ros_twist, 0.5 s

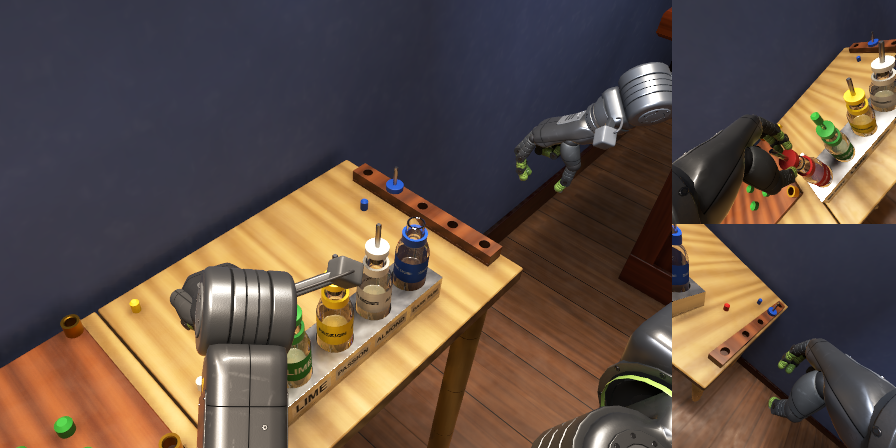R 437 -217 123, 0 0 -100, 95 31 0, 45, tips 15 17 124, 23 76 125, 6 77 126, -10 40 66, -21 39 59. L 373 392 216, 8 -1 -100, -99 12 -8, 25, tips 15 -26 124, 24 -65 125, 5 -66 125, -10 -43 56, -22 -42 51. Base. Camera -27 530 775, 60 -41 -69, -56 -83 0

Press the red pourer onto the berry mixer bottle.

right_twist: {linear: {x: 0.001, y: 0.000, z: 0.000}, angular: {x: 0.00, y: 0.00, z: 0.00}}
right_gripper: {position: 0.045}
right_thumb: {thumb_x: 0.000, thumb_y: 0.000, thumb_z: 0.000}
right_index: {index_x: 0.000, index_y: 0.000, index_z: 0.000}
right_middle: {middle_x: 0.000, middle_y: 0.000, middle_z: 0.000}
right_ring: {ring_x: 0.000, ring_y: 0.000, ring_z: 0.000}
right_little: {little_x: 0.000, little_y: 0.000, little_z: 0.000}
left_twist: {linear: {x: -0.001, y: -0.001, z: -0.003}, angular: {x: 0.00, y: 0.00, z: 0.00}}
left_gripper: {position: 0.010}
left_thumb: {thumb_x: 0.000, thumb_y: 0.000, thumb_z: 0.000}
left_index: {index_x: 0.000, index_y: 0.000, index_z: 0.000}
left_middle: {middle_x: 0.000, middle_y: 0.000, middle_z: 0.000}
left_ring: {ring_x: 0.000, ring_y: 0.000, ring_z: 0.000}
left_little: {little_x: 0.000, little_y: 0.000, little_z: 0.000}
cmd_vel: {linear: {x: 0.000, y: 0.000}, angular: {z: 0.000}}
